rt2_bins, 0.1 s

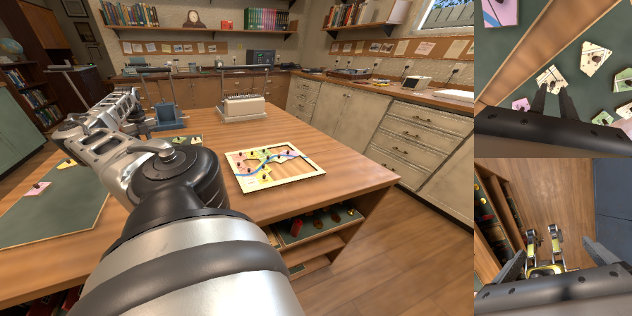R 306 -153 331, 0 0 -100, 0 -100 0, 110. L -117 741 59, 0 0 -100, 86 51 0, 24. Base. Head 72 35. Camera 67 84 403, 25 78 -57, 95 -31 0

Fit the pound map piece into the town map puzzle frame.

0 128 128 128 128 128 128 0 128 128 124 128 129 128 199 128 128 128 128 128
